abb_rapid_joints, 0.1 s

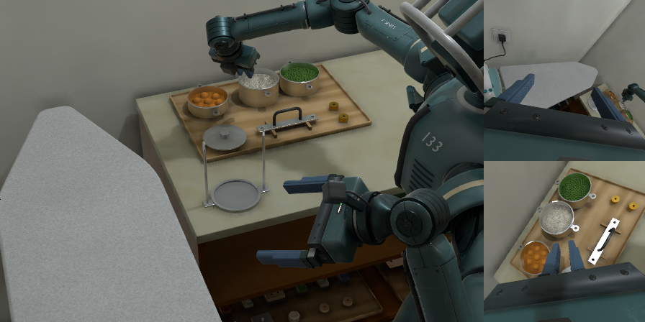R joints 98 56 -113 62 70 -94 -60, 486 -590 153, -22 -55 -81, -92 40 -2, 17. L joints 15 71 44 136 -85 82 39, 362 312 450, 84 -37 -39, -27 -92 28, 110. Torso joints 431. Base. Camera 333 1161 1199, 8 -79 -60, -100 -8 -2
T_ROB_R: MoveAbsJ [97.7,56.1,-113.2,62.2,69.7,-93.9,-59.6], vmax, fine, tool0;
T_ROB_R: g_MoveTo 17.4;
T_ROB_L: MoveAbsJ [14.7,71.2,44.4,135.5,-85.2,82.3,38.7], vmax, fine, tool0;
T_ROB_L: g_MoveTo 110.0;
Set_torso [430.9];
Set_base [0.0,0.0,0.0];

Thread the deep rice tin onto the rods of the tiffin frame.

T_ROB_R: MoveAbsJ [95.3,56.1,-113.8,57.8,65.9,-85.6,-69.2], vmax, fine, tool0;
